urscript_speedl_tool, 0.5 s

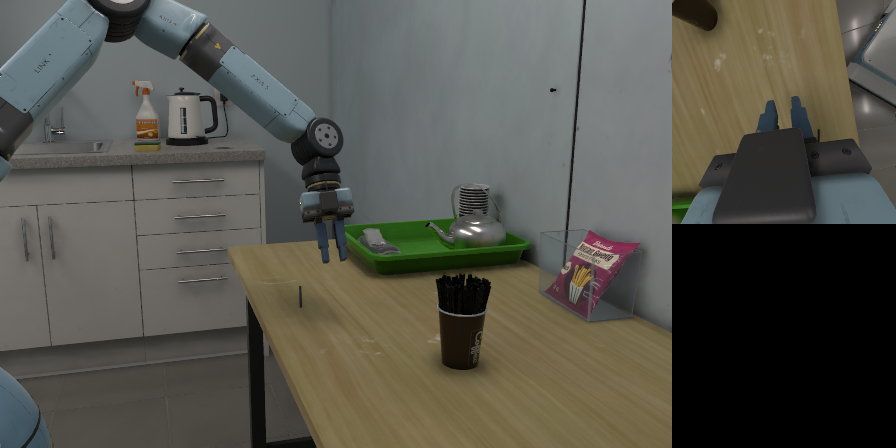R -4 337 1206, 15 90 -41, -98 8 -18, 22. Camera 1217, 0 22 97, 100 0 0

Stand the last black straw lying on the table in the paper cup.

speedl(in_tool([-0.128, 0.089, 0.024, -0.14, -0.65, 0.15]), a=5)
rq_move(195)
